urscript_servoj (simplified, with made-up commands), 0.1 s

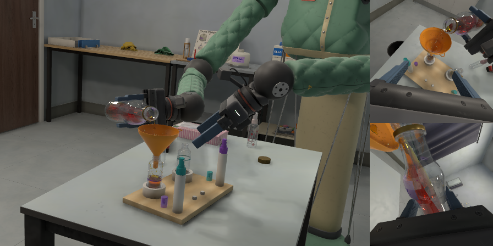R joints 41 12 -52 70 129 58 11, 1038 -73 190, 96 -29 -3, -3 -20 98, 58. L joints 60 37 -71 76 87 -41 -29, 987 159 181, 42 -58 -70, -81 -59 0, 110. Torso joints 795. Base. Camera 1727 756 449, -73 -64 -25, -67 73 9
right: servoj([0.7093, 0.2048, -0.9079, 1.2179, 2.2503, 1.0058, 0.1834])
right: rq_move(121)
left: servoj([1.0420, 0.6461, -1.2443, 1.3182, 1.5185, -0.7074, -0.4987])
left: rq_move(0)
set_torso([0.795])
set_base([0.000, 0.000, 0.0000])

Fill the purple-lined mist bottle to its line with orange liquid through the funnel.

right: servoj([0.7054, 0.2004, -0.8996, 1.2135, 2.2506, 0.9989, 0.2080])
right: rq_move(130)
